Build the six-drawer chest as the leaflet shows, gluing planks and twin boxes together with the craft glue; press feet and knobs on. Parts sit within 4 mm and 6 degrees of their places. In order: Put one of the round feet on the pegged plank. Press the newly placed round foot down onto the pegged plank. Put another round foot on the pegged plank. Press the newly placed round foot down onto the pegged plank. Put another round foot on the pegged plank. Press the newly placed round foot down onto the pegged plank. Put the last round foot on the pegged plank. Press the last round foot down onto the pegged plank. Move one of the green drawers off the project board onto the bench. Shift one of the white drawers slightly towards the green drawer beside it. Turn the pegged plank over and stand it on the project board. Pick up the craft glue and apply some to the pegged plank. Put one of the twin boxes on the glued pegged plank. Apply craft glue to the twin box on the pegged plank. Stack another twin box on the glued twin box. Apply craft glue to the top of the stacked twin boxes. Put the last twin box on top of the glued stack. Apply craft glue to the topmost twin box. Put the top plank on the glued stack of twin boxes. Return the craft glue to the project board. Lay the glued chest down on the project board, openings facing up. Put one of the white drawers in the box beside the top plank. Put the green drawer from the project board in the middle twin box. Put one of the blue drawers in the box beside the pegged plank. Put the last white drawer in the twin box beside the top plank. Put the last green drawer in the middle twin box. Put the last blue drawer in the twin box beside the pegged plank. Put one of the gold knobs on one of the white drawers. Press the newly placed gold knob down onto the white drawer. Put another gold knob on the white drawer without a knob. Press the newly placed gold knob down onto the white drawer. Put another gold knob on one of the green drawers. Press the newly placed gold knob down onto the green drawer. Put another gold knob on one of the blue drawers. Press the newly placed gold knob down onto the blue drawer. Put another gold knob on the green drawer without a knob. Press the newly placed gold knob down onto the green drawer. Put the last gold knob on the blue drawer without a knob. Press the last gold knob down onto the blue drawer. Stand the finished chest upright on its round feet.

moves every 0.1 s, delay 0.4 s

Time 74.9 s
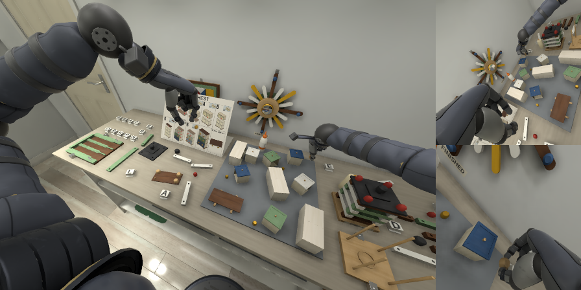C541 R616622373524597490538500593008t516530624i516562626m506544565r490541557l478541552e610548278 L482552342500600500415500447006t515468624i516438625m506456574r490460566l479461560e390534309 E522542

R498490496
hold
R500500500
hold
B500500501
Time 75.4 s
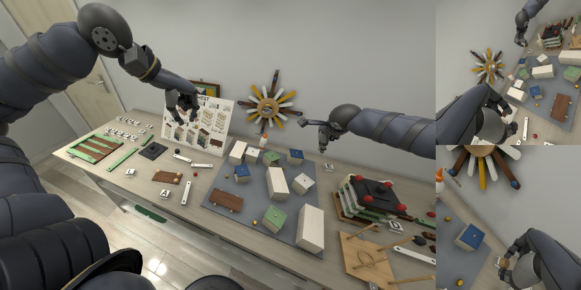C541 R612599364524597490538500593009t515530624i516561625m507545562r490542556l478542551e616535270 L482552342500600501415501447006t515468624i516438625m506456574r490460566l479461560e390534310 E522542

B500500508
B500500521
L499500500 B500500536
R497499501 L497500500 B500500549
R497499501 B500500559
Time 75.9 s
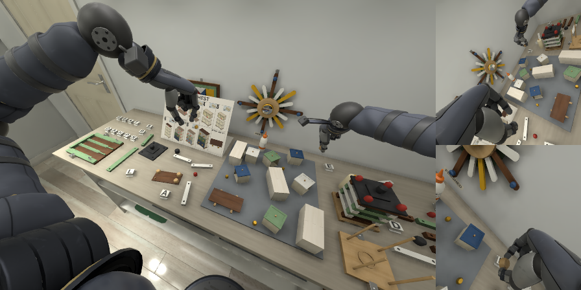C541 R612598363524597490538500592009t515530624i516561625m507545562r490543556l478542551e616535269 L482552342500600501415501447006t515468624i516438625m506456574r490460566l479461560e390534310 E522542

L498500500 B500500567
R499500500 B500500572
B500500573
B500500571
B500500566
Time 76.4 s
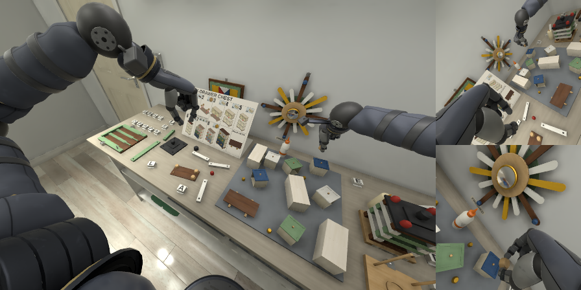C541 R611598363523597490538501592009t515530624i516561625m507545562r490543556l478542551e617535266 L482552342500600500415500447006t515468624i516438625m506456574r490460566l479461560e392534312 E522542

B500500558
B500500547
R502500499t502510498i500491498 B500500535
B500500520
R502500499
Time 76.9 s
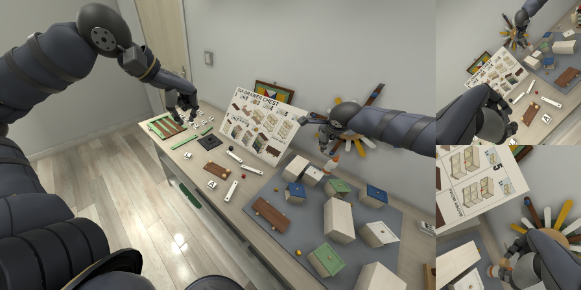C541 R611598363524597490538501592009t515530624i516561625m507545562r490543556l478542551e617535267 L482552342500600500415501447006t515468624i516438625m506456574r490460566l479461560e392534311 E522542

R502500498 L503500500
R502500499
hold
hold
hold
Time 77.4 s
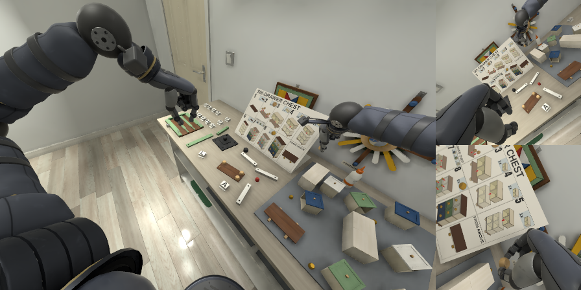C541 R612598363524597490538501592008t517530625i515562626m507545562r490543556l478542551e616535270 L482552342501600500415501447006t515468624i516438625m506456574r490460566l479461560e390534309 E522542

hold
L500499499
Rt500509497i502489497
hold
E495500
E474500
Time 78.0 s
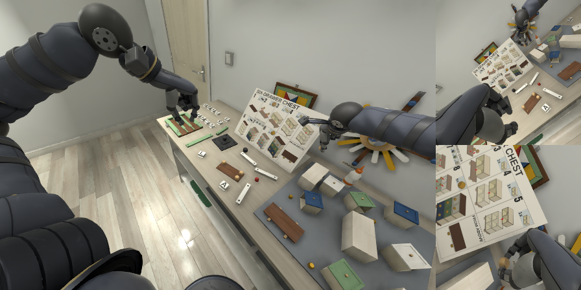C541 R612598363524597490538500592008t517530625i515562626m507545562r490543556l478542551e616535269 L482552342500600500415501447006t515468624i516438625m506456574r490460566l479461560e390534309 E522542

E442500
E410500
E391500
E391500
L500500500 E411500
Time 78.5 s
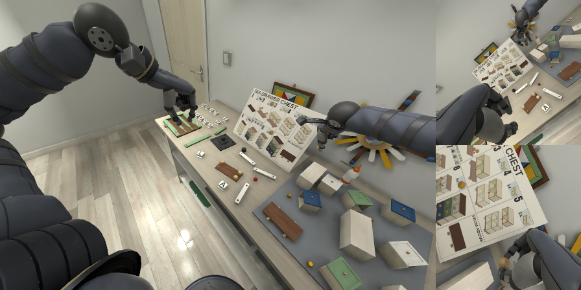C541 R608598366524597490535500594008t516530624i516562626m507545562r490543556l478542551e615535273 L479552341500600501417501445006t515468624i516438625m506456574r490460566l479461560e388534306 E521542

E445500
hold
hold
hold
hold
